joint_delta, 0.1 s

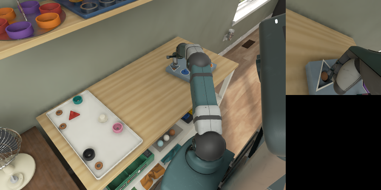R joints 51 60 59 24 0, 549 -576 52, 0 0 -100, 63 -77 0, 0, tips 21 44 80, 18 48 125, 6 44 75. Torso joints 619. Base. Camera 16 422 898, 45 -53 -72, -78 -63 -2

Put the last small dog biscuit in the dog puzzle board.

R501477499524499500t501500500i499500501m500500500 B500500500
